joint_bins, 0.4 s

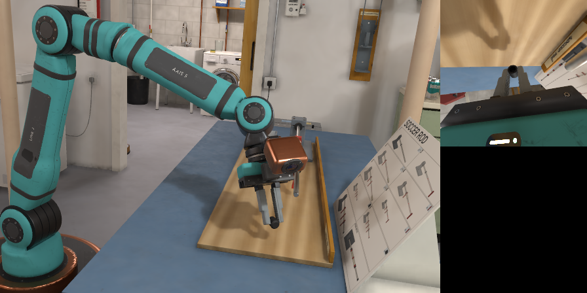R joints 7 10 101 -29 49 70, 808 -179 869, 32 -41 -85, 87 49 8, 18. Camera 880 -1003 1264, -22 93 -29, 97 25 6

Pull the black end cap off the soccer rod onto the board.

133 129 138 129 117 103 1
